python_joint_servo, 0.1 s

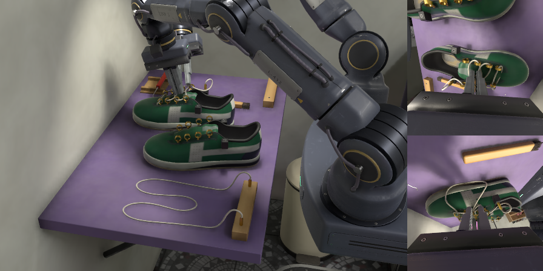R joints 9 44 -5 75 22 81 -106, 509 -187 95, -23 66 -72, -97 -6 25, 13. L joints -31 68 5 46 -10 88 -46, 507 -123 104, -25 -6 -97, 97 7 -25, 2. Torso joints 474. Base. Camera 210 913 645, 18 -82 -54, -98 -22 0
right.servo_j([0.155, 0.766, -0.087, 1.307, 0.378, 1.411, -1.845])
right.gripper.move(0.013)
left.servo_j([-0.550, 1.186, 0.095, 0.796, -0.177, 1.533, -0.807])
left.gripper.move(0.002)
torso.move(0.474)
base.move(0.000, 0.000, 0.000)

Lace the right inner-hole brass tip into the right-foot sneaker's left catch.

right.servo_j([0.107, 0.728, -0.102, 1.327, 0.351, 1.399, -1.784])
left.servo_j([-0.528, 1.141, 0.103, 0.838, -0.169, 1.519, -0.826])
left.gripper.move(0.000)
